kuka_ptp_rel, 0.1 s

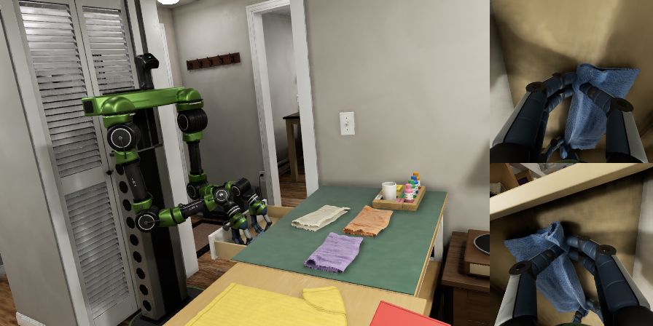R joints -38 0 105 -31 -74 -132, 454 2 717, 6 -1 -100, -98 17 -6, 1, tips 0 -18 144, 12 0 146, -12 -1 145. L joints -12 -12 116 -14 -63 -161, 453 170 717, 6 1 -100, 99 9 6, 1, tips 0 18 144, 12 0 145, -12 1 145. Torso joints 516. Base. Camera 1378 -1254 1437, -55 81 -22, 83 54 -12

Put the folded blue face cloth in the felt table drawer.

R: PTP_REL {A1 0.02, A2 0.05, A3 0.44, A4 0.08, A5 -0.41, A6 -0.28}
R: GRIP(0.1)
L: PTP_REL {A1 -0.04, A2 0.02, A3 0.48, A4 0.03, A5 -0.50, A6 -0.09}
L: GRIP(0.0)
